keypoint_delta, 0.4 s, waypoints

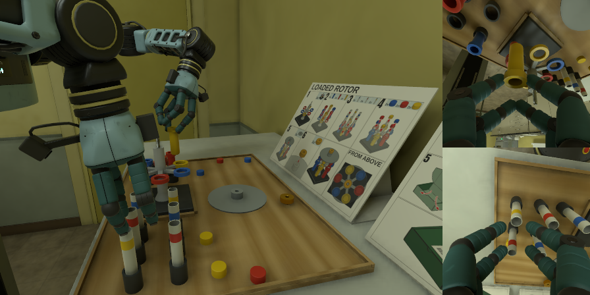R -119 172 296, 13 99 5, -34 0 94, 24, tips 19 -20 131, 19 20 131, -19 20 131, -19 -20 131. L -132 114 606, -34 85 -40, 76 0 -65, 24, tips 19 19 131, 19 -21 131, -19 -6 126, -19 6 126. Base. Camera 301, -1 28 96, 100 3 0

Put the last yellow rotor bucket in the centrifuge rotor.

R500500499502501497499501505t500500500i500500500m500500500r500500500 L524496450475500516502500503t500486495i500522491m500505498r500496498 B500500500
